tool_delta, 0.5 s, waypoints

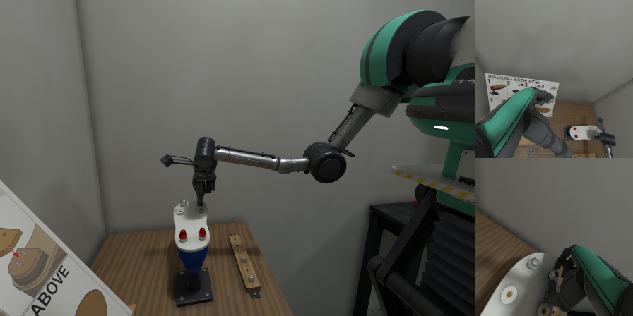R -116 326 695, 1 100 0, -19 0 98, 13, tips 17 27 107, 17 66 108, 7 44 66, -10 40 59, -22 40 53. L -37 -152 229, -13 68 72, 85 -29 43, 96, tips 15 12 123, 21 -106 124, 4 -106 125, -13 -107 122, -28 -104 102. Base. Camera 494, 1 24 97, 100 -2 0

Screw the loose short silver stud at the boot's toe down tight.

R501502500500501373496t501505499i501496500m500500507r500500507l501499506 L500500500500500500500 B500500500
